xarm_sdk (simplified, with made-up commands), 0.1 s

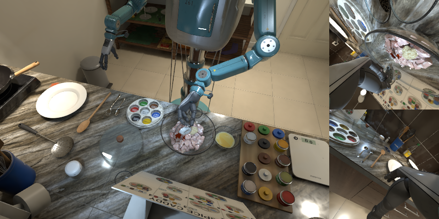R 382 -405 103, 0 0 -100, 100 0 0, 96, tips 15 -12 123, 21 106 124, 4 106 125. L 599 193 134, 83 53 -17, -43 80 43, 0, tips 13 -37 125, 24 -48 125, 6 -53 126. Base. Camera 1050 316 796, -55 -30 -78, -47 88 -1
right.set_servo_cartesian([382.4, -405.0, 102.8, -180.0, 0.1, 90.0])
right.set_gripper_position(850)
right.move_thumb(15.0, -12.0, 123.1)
right.move_index(21.2, 105.6, 124.3)
right.move_middle(4.0, 106.3, 125.3)
left.set_servo_cartesian([598.7, 193.0, 134.4, 111.5, 62.7, 142.0])
left.set_gripper_position(0)
left.move_thumb(13.4, -37.5, 124.9)
left.move_index(24.0, -47.9, 125.0)
left.move_middle(6.3, -52.9, 125.9)
base.move(0.0, 0.0, 0.0)

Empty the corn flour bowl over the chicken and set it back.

right.set_servo_cartesian([382.2, -405.0, 102.8, -180.0, 0.1, 90.0])
left.set_servo_cartesian([598.2, 194.1, 136.2, 96.5, 57.8, 125.5])
left.set_gripper_position(3)
left.move_thumb(20.3, -76.2, 105.1)
left.move_index(17.9, -31.6, 117.1)
left.move_middle(4.7, -35.1, 115.6)
